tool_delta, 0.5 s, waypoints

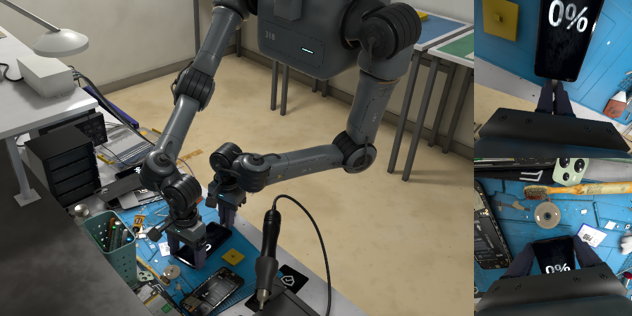R -119 894 854, 0 100 0, -81 0 59, 75. L -21 894 988, 0 100 0, -81 0 59, 9. Base. Camera 910, 0 57 82, 100 -1 0

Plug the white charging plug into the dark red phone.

R501500500501501500513 L501500500499499500517 B500500500
